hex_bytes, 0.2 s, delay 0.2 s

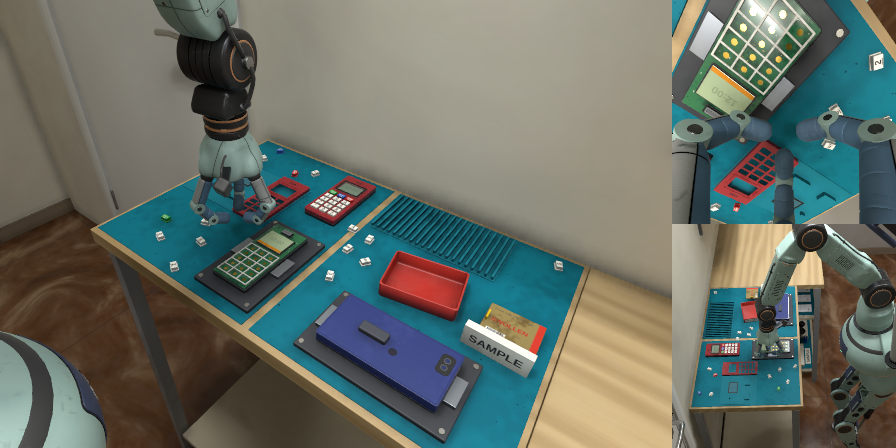R -140 418 553, 0 100 0, -91 0 42, 25, tips 0 -21 132, 18 10 132, -18 11 133. Base. Camera 471, 2 61 79, 100 -4 0

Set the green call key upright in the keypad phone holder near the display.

7B2A7681D7EF7F1658D3780080C8098108078167D8813811800800800
